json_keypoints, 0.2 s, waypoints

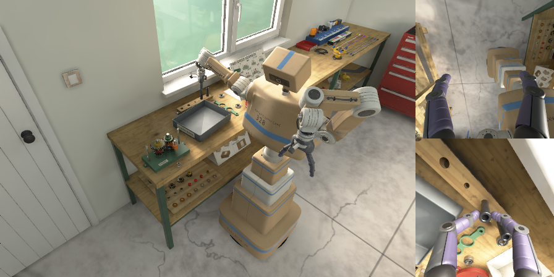R -57 -736 96, 0 -1 -100, -71 -70 1, 19, tips 0 -17 146, 0 19 147. L 328 281 366, 0 0 -100, 0 -100 0, 126, tips 0 75 146, 0 -74 147. Base. Camera 1094 572 1151, -51 -55 -66, -73 68 0
{"right": {"points": [-56.5, -735.2, 215.6, -43.1, -722.2, 95.4, -71.1, -750.0, 95.7], "thumb": [0.0, -17.5, 146.5], "index": [0.0, 18.6, 146.7]}, "left": {"points": [328.6, 280.8, 486.3, 328.4, 207.7, 366.3, 328.4, 353.8, 366.3], "thumb": [0.0, 74.6, 146.0], "index": [0.0, -74.1, 146.5]}, "base": [0.0, 0.0, 0.000]}

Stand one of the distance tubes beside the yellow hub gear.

{"right": {"points": [-56.6, -735.2, 215.7, -49.1, -728.0, 95.6, -65.2, -744.0, 95.8], "thumb": [0.0, -8.7, 142.3], "index": [0.0, 4.3, 141.0]}, "left": {"points": [328.6, 281.0, 486.3, 328.3, 207.8, 366.3, 328.3, 353.9, 366.2]}, "base": [0.2, 0.0, 0.000]}
